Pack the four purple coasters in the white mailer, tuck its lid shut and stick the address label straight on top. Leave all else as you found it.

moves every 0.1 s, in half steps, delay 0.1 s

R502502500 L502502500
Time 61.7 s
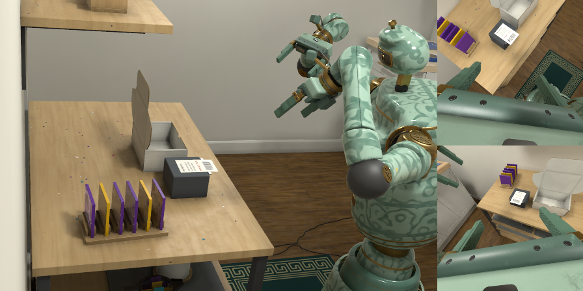C525 R573619659440552439425491566110e605642745 L563628582449579532571518568110e598633509

R500508500e506492508 L500508500
R498524500e512496519 L498524500e506506493
R498538501e509504521 L498536500e509514490
R500536502e506508518 L500536500e502520492
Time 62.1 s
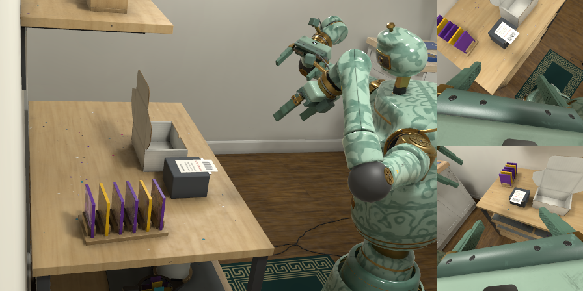C525 R572624659440552439426491566110e607642748 L563633582449580532571518568110e599635508

R504524499e505502512 L502524500
R506506499e507492506 L506508499
R506500499e505492503
hold
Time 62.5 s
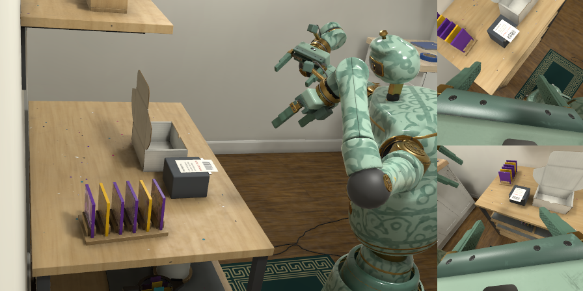C525 R573626659439551439426490566110e608643750 L563635582448579532571518568110e599637507

L500504500
L500502500
hold
B502498501
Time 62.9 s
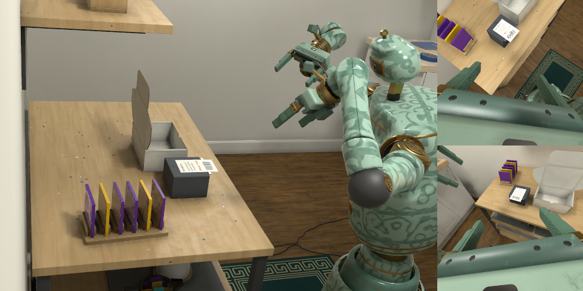C525 R573627659440552439426491566110e608642750 L563635582449580532571518568110e599637507

B504495504
B506492506
B509490507
B511487509
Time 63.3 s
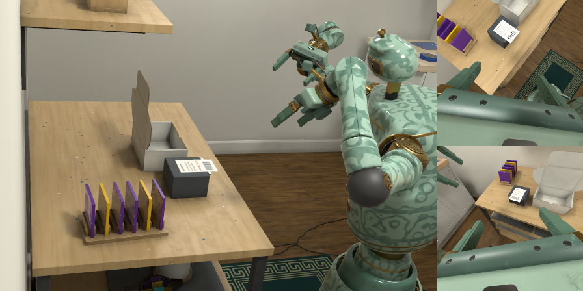C525 R570626661441552438425491565110e604642753 L562635584448579531570518569110e599637509

B513484512
B516482514
B518480515
B519478517
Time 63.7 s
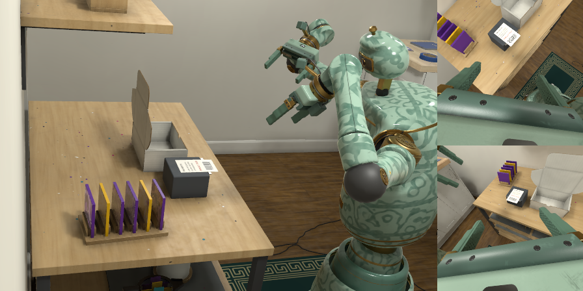C525 R563626665443552436422491562110e593642758 L558635587447579529567518572110e598637515

B521476518
B523474519
B524473520
B525472522
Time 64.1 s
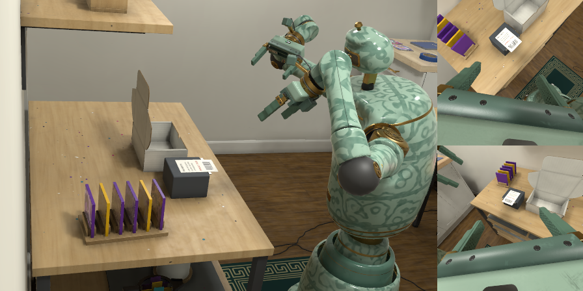C525 R554626669446552433419491558110e581642763 L553635592445579526563518576110e597637520

B525471522
B526470523
B527469523
B527469523
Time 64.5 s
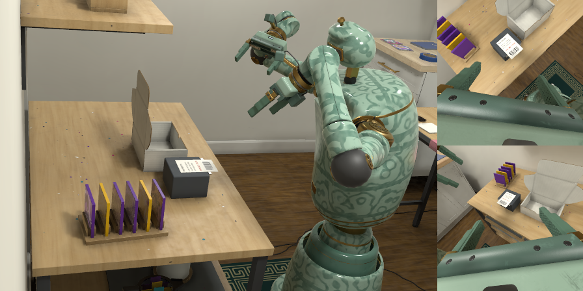C525 R541626675451552429415491552110e562642770 L545635597444579522557518580110e594637529

B526470523
B526470522
B526470522
B525472522
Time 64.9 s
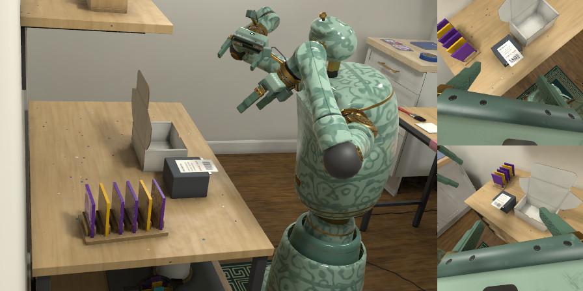C525 R526626680457552426411491545110e536642778 L536635604442579518551518584110e590637540

B524473521
B523474519
B521475518
B520477517
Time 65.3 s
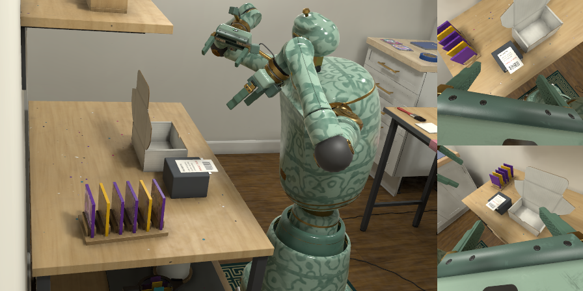C525 R514627683462552423409491539110e519642781 L529635608441580514546518587110e587637548

B518480515
B516482514
B513484512
B511487510
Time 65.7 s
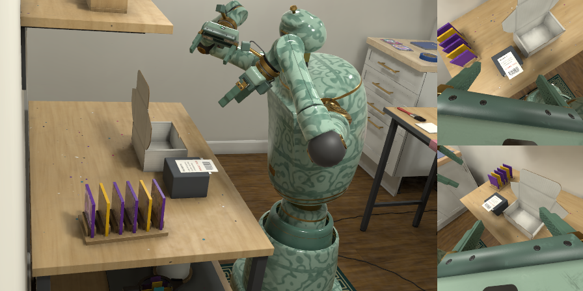C525 R505627685465552422407491535110e506642783 L524635610441580512542518589110e584637553

B509489508
B507492506
B505495504
hold
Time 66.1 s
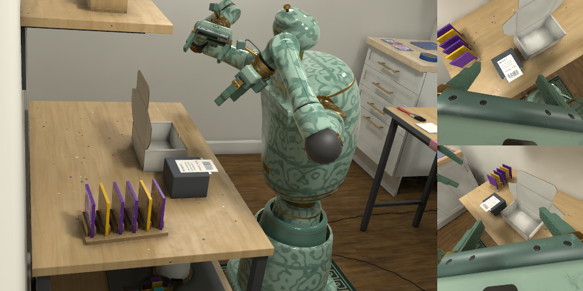C525 R501627686467552421406491534110e500642784 L521635611440580511540518590110e583637555

hold
hold
R486502500500494500500 L492510487502494501500
R467506498501488498500 L480518469503486502500
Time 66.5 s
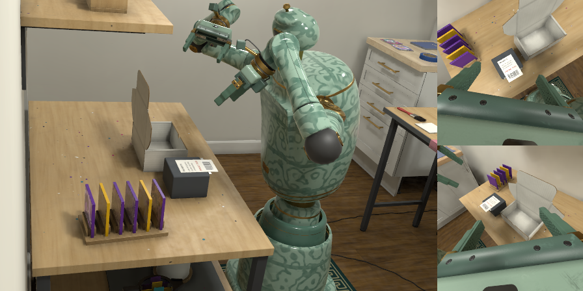C525 R501626686467552421406490533110e500642784 L521635611440579510539518590110e583637555

R445508495504478498500 L468530448505478503500
R424508493504470498500 L457540430507470507500
R414510493503468500500 L451544421507466507500
R411510493503466500500 L450544418507464507500
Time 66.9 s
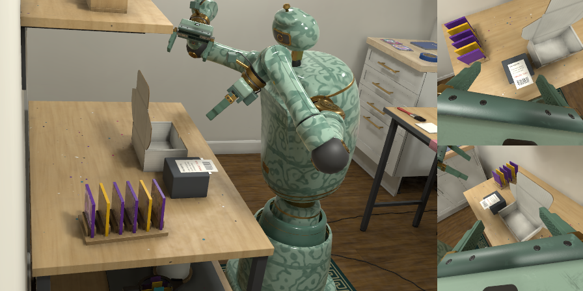C525 R487628685483554417401492515110e499648784 L513642598436577502521515597110e588642553

R410510495504466498500 L452544419507464507500
R410510495504466498500 L453546417507466507500
R411510493503466500500 L452544416509466509500
R416510494503468500500 L452544416509464509500
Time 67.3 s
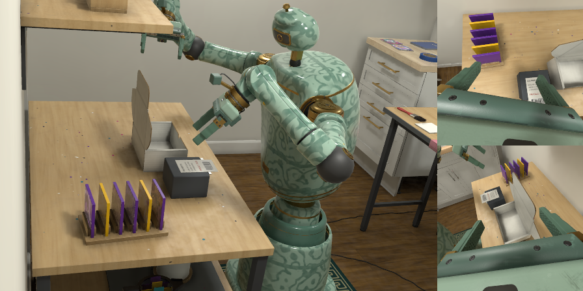C525 R467630683507556417401493488110e496648776 L501652580434574490495509599110e592648552

R436508496503476500500 L452544419507464507500
R460504498502486501500 L456542424507466507500
R483502500502494501500 L467530442505474506500
R497500500 L478520462502482504500
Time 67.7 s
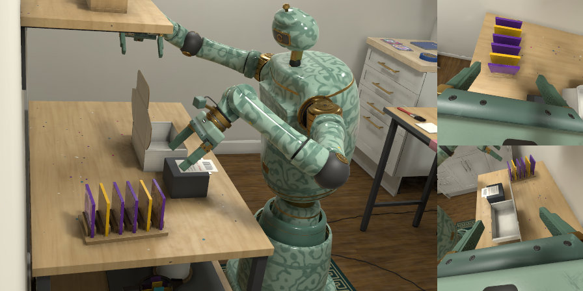C525 R454631683520557420404494471110e492641764 L491661563434572478469501595110e591652553

L490510483
L498504496
L500502500499500502500
hold
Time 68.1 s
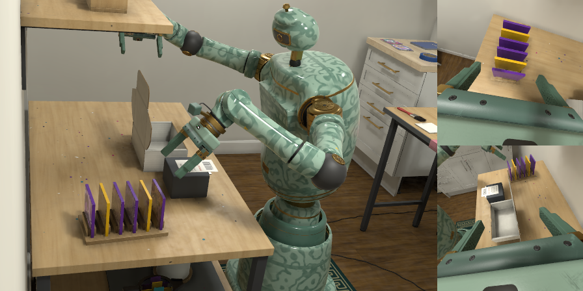C525 R454631683520557420404494471110e492640763 L489663559435571474464500593110e589654553

L502500501
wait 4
R503502502
hold
R503502500 L503502502
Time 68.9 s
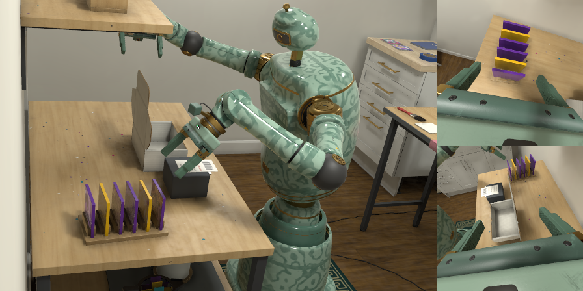C525 R454631683520557420404494472110e492640763 L489663559435571474464500593110e589654553

hold
L498510499
R502502501 L490524497
L480546498
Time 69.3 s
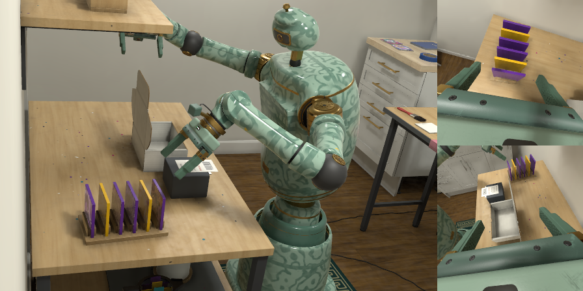C525 R454631683520557420404494472110e492640763 L488664559434571474464500593110e589654553

L469568495502498501500
L472576495
L485570497
L497554500
